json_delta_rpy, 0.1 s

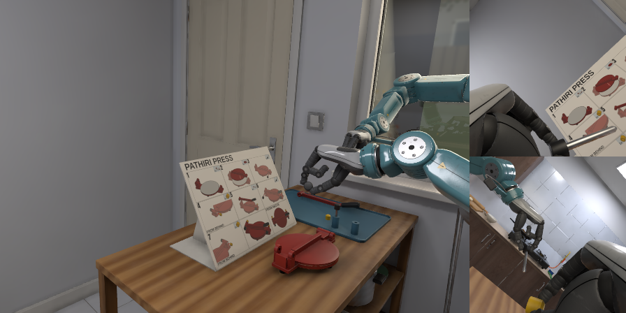R 440 -83 269, 29 50 -82, 40 71 57, 4, tips 15 34 124, 15 60 125, 6 45 62. L 530 168 270, 53 -22 -82, -76 32 -57, 7, tips 15 -31 124, 16 -60 125, 7 -45 63. Base. Camera 509 857 466, 27 -94 -21, -96 -28 4

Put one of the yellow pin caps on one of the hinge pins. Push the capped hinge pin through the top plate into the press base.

{"right": {"grip": 0.00}, "left": {"grip": 0.00}, "base": {"forward": 0.3, "left": -18.5, "turn_left": 2.8}}
